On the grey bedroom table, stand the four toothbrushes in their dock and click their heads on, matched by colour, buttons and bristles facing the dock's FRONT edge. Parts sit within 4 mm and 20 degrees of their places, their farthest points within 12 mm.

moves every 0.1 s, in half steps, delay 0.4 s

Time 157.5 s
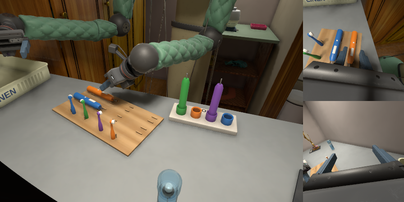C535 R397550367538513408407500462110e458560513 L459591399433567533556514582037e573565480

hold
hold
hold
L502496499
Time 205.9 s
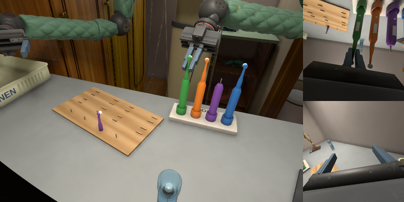C535 R398550367538513408407500462110e458559512 L528558374461562431587500451010e671533442

L504500505e498498484
L501500504e496498484
L499494503502500499500
L501492508
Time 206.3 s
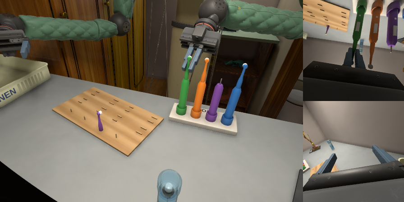C535 R398550367538513408407500462110e458559512 L528558374461562432587500451010e671533442

L513484527
L518478547
L497482559
L466494556500502500500e467532519
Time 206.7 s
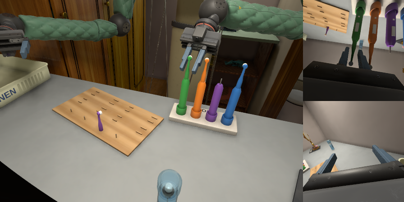C535 R398550366538513408407500462110e458560513 L528559374462564433587500450027e671532441

L434516530500504500500e434552502
L411534497e411562488
L402544476500504500500
L402544470500504500500
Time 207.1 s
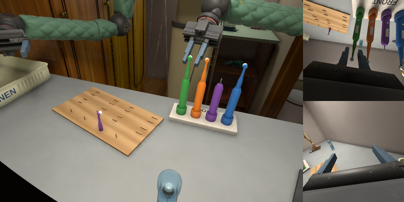C535 R398550367538513408407500462110e458560513 L530555382462564433587500450027e673532445

L408544469500504500500
L410544469500504500500e409538471
L411546466500504500500e411532466
L414546463500504500500
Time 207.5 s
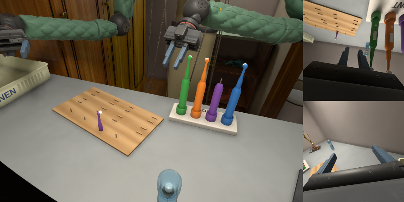C535 R398550367537513408407500462110e458559512 L514562383460564434586500448027e657543445

L413548459500504500500
L414548456500504500500
L420548454500504500500e419514463
L428546453499504503500e427508462
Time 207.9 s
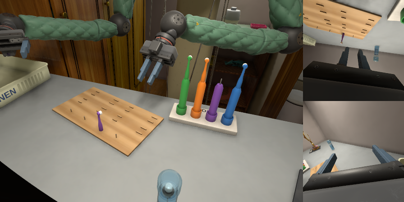C535 R398550367537513408407500462110e458559513 L494572375459564435584499446027e639552440

L445536459
L463526472500502500500
L482512488
hold
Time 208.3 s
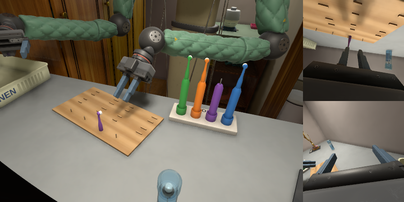C535 R397550367537513408407500462110e458560513 L476583366457564436583499444027e621556435

hold
hold
L497508493
L490518487
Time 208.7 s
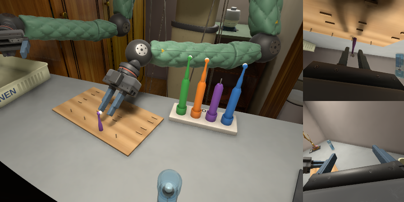C535 R398550367538513408407500462110e458560513 L467589359456563436582499443027e612557431

L486520482
L487516484
L489510483
L490504487
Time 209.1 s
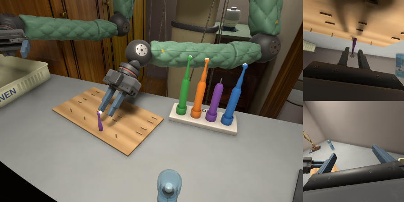C535 R398550367538513408407500462110e458560513 L467590358456564436582500443027e612557431

L494498491
hold
L501498502
L501498502500502500473
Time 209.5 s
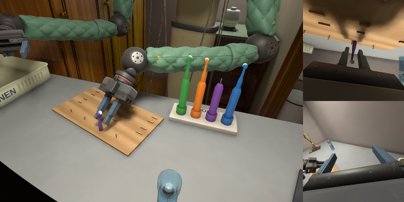C535 R397550367538513408407500462110e458560513 L464594354456564436582500443027e608557429

hold
L503496501500500500500
hold
L501494502
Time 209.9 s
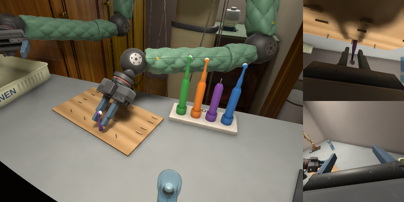C535 R398550367538513408407500462110e458560513 L463594353456564437582500443027e607557429

L501472504
L509448507500498500500e503494486
L533434524500494500500e520496501
L555432541500488500500e535502523
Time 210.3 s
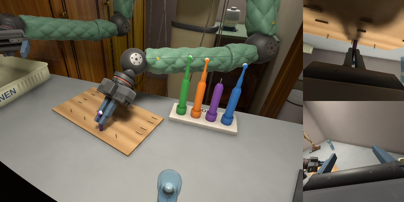C535 R398550367538513408407500462110e458560513 L463594353456564437582500442009e607557428

L573440555498486501500e546504540
L578448557498484501500e549504547
L584456561500484500500e551502553
L584460560500484500500e549500554
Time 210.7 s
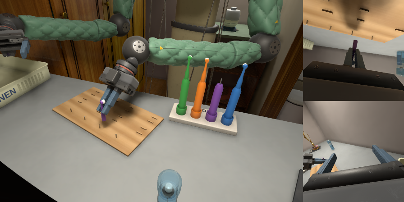C535 R397550367538513408407500462110e458560513 L468584356458564436583500445009e610556428

L584462560500484500500e552498555
L586464561499482498500e552494557
L590462559499482498500e556490555
L592460554498484501500e558486555
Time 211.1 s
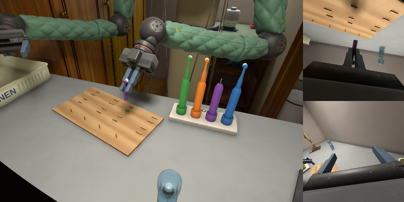C535 R398550367538513408407500462110e458560513 L484573369465564432589500454009e622557439

L595458544498484501500e560484548
L597454535499484498500e561480540
L597452522499484498500e557476531
L599450511500482500500e559472524
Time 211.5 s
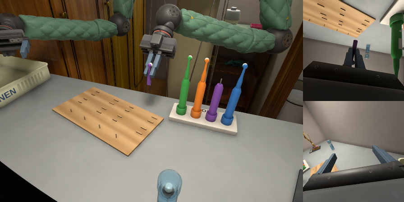C535 R398550367538513408407500462110e458559513 L502566381473564428594500465009e635555451

L597448494500482500500e556470512
L593446479500484500500e551468499
L592450462499484498500e549468489
L590462450497484499500e547468484
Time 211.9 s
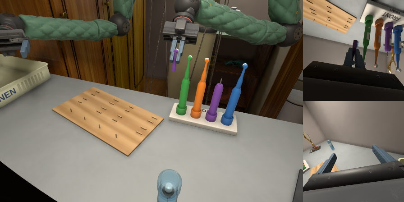C535 R398550367538513408407500462110e458560513 L522556387481564425597500475009e649550460

L576486438497484499500e536474482
L560510433500484500500e521484481
L536524443500488500500
L514528460
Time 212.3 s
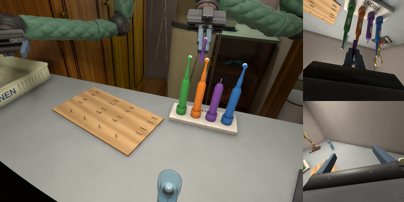C535 R398550367538513408407500462110e458559512 L542546381490564424599500487009e662543462

L503518481
hold
hold
hold
